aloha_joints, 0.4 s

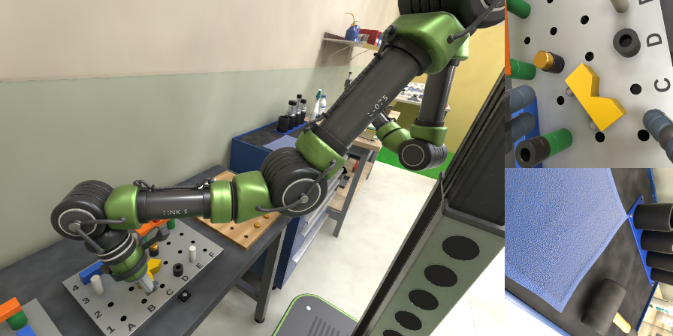R joints 31 -20 137 0 -108 -1, 382 -395 1094, 65 -37 -67, 58 -33 74, 126, tips 0 -75 146, 12 74 147, -12 74 147. L joints 46 24 64 -5 -110 -72, 458 518 952, 32 -45 -83, -87 20 -44, 82, tips 0 51 146, 12 -48 147, -12 -49 147. Torso joints 802. Base. Camera 80 728 1439, 45 -76 -47, -82 -56 11
[0.807, 0.426, 1.115, -0.086, -1.924, -1.258, 0.65, 0.000, 0.051, 0.146, 0.012, -0.048, 0.147, -0.012, -0.049, 0.147, 0.533, -0.357, 2.383, 0.007, -1.884, -0.010, 1.00, 0.000, -0.075, 0.146, 0.012, 0.074, 0.147, -0.012, 0.074, 0.147, 0.802, 0.000, 0.000, 0.000]

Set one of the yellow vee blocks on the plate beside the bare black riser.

[0.944, 0.362, 1.107, 0.445, -1.974, -0.543, 0.65, 0.000, 0.050, 0.146, 0.012, -0.049, 0.147, -0.012, -0.049, 0.146, 0.534, -0.357, 2.383, 0.007, -1.884, -0.011, 1.00, 0.000, -0.075, 0.146, 0.012, 0.074, 0.147, -0.012, 0.074, 0.147, 0.802, 0.000, 0.000, 0.000]
